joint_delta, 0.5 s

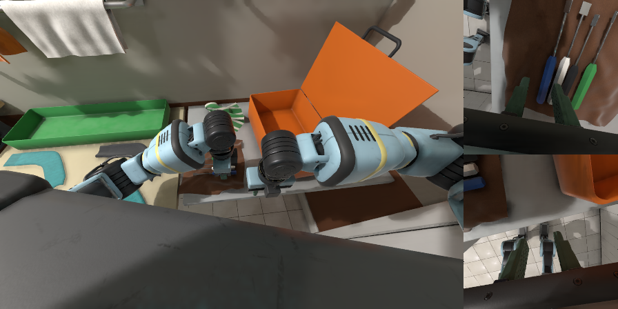R joints 106 24 -97 122 76 -86 85, 354 -57 851, 1 -1 -100, 25 -97 1, 39. L joints 69 20 -56 112 51 -115 172, 414 78 825, 0 0 -100, 98 22 0, 34. Torso joints 414. Base. Head 9 57. Camera 179 11 1307, 53 9 -84, 16 -99 0

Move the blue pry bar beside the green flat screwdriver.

L492502492494489512495500 B500500500 E500500
